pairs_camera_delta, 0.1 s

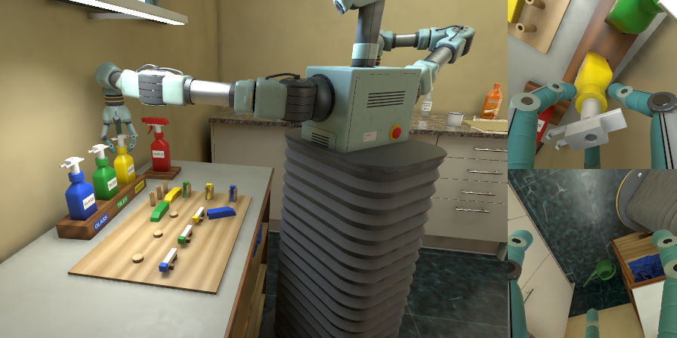R 488 -294 1290, -2 93 36, -86 17 -48, 142, tips 0 -82 147, 71 41 147, -71 41 147. L -471 -78 1056, -3 93 36, -59 28 -76, 44, tips 0 30 146, 26 -15 147, -26 -15 147. Base. Camera 494, 2 -93 -36

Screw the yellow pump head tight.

R: position x=+0 y=+0 z=+0 | L: position x=+0 y=+0 z=+0 rotation rx=+0.6 ry=-27.9 rz=-10.9 grip=+1 thumb thumb_x=+0 thumb_y=-1 thumb_z=+0 index index_x=+0 index_y=+0 index_z=+0 middle middle_x=+0 middle_y=+0 middle_z=-1 | base forward=+0 left=+0 turn_left=+0.0
